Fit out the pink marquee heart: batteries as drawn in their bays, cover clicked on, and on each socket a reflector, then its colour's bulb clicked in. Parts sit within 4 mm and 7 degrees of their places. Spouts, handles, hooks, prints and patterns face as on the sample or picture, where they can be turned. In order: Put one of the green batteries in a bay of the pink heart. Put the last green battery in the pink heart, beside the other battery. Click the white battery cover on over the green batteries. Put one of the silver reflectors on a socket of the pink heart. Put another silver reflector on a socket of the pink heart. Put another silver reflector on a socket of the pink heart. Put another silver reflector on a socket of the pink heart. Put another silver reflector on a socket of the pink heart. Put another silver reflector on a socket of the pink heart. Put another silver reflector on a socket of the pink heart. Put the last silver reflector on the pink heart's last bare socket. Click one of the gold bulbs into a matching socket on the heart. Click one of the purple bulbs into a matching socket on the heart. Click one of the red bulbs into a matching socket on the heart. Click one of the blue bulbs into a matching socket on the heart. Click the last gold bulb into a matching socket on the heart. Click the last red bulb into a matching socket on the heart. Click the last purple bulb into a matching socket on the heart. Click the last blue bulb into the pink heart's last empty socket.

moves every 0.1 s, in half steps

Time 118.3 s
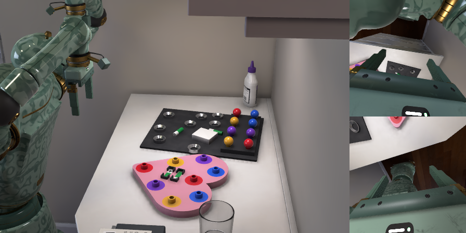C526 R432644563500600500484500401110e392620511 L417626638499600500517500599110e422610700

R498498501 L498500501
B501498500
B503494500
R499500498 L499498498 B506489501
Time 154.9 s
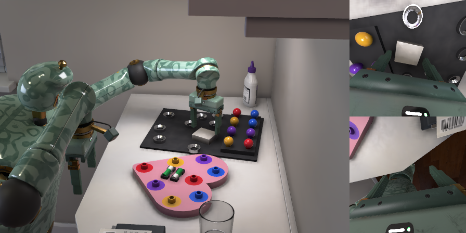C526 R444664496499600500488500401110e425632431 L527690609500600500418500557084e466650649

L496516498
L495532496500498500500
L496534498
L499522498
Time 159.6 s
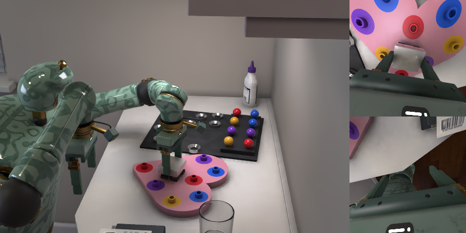C526 R444664496499600500488500401110e425633431 L497687546500600500458500409070e479654613

hold
hold
L499504503499498498500
L499512506
L499518506
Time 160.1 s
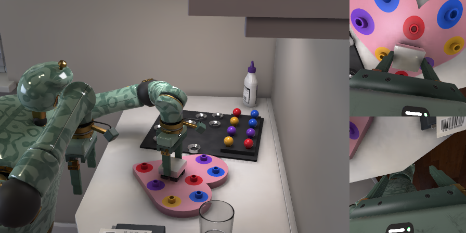C526 R444664496499600500488500401110e425633431 L498689546501600500459500409070e479655614

L498522501
L497526499
L497528502
L495526503
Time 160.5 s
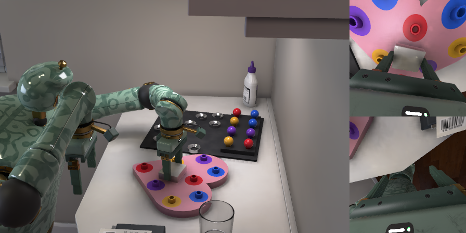C526 R443664496500600500488500401110e425632431 L498693546500600499459499409070e480658615

L493534504
L493536504
L493534504
L495522503
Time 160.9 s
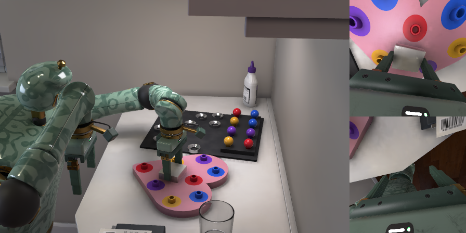C526 R443664496500600500488500401110e425633431 L498693546501600498459498409070e480659615

L497510502
L498500501
L498494501
L498492501
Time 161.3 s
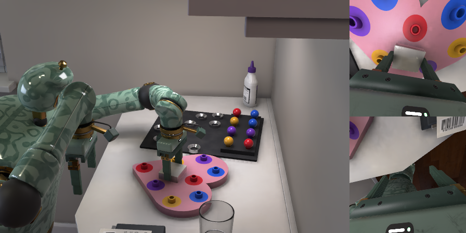C526 R444664496499600500488500401110e425633431 L498693546501600498459498409070e480659615

hold
hold
hold
L497494502503500501510
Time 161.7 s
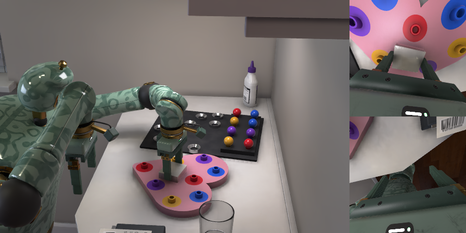C526 R444664496499600500488500401110e425632431 L498693546501600498459499409070e480658615

L498496501503500501509
L498496501
hold
L498498501
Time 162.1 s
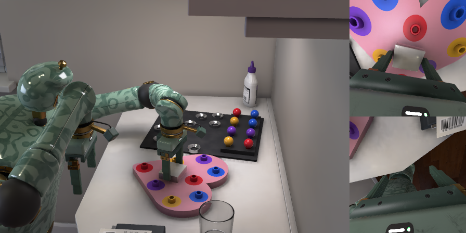C526 R444664496499600500488500401110e425632431 L498692546500600499459500409079e480657615

L498482501500496500500
L501468509500492500500
L514468541500486500500
L528480577500482500500
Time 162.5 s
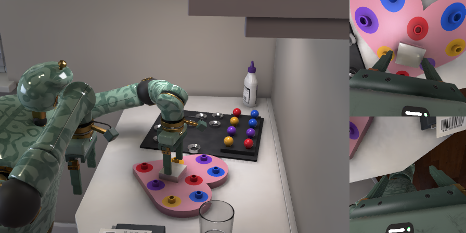C526 R443664496499600500488500401110e425632431 L499687549500600500464500407079e479654617

L538490599500482500500
L540496603500482500500
L540498603500480500500e482506569
L539500604501480502478
